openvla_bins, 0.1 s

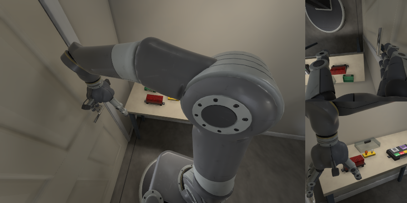R -227 38 547, 0 62 79, -95 -25 20, 152, tips 0 -92 176, 30 90 178, 0 90 178, -30 90 178. Base. Camera 729, 0 -62 -79

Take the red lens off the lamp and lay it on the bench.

128 128 128 128 128 128 255 128 128 128 128 128 128 128 128 128 128 128 128 128 128 128
